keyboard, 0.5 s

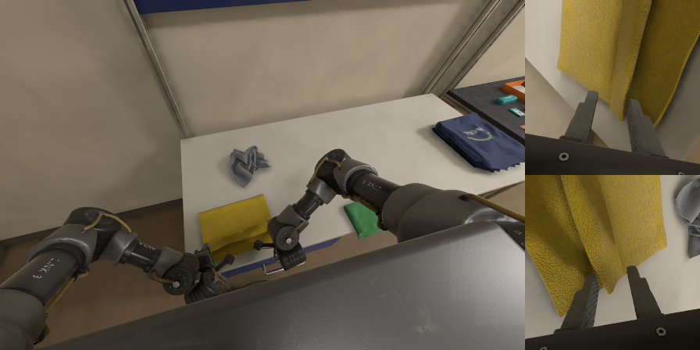R 37 748 276, -23 71 67, -23 -71 67, 34. L -206 745 181, -22 71 67, 22 71 -67, 34. Base. Head -14 54. Camera 1603, 0 81 58, 100 0 0

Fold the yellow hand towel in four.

R> d3 r35 s10 k1 L> d4 r33 s9 k1
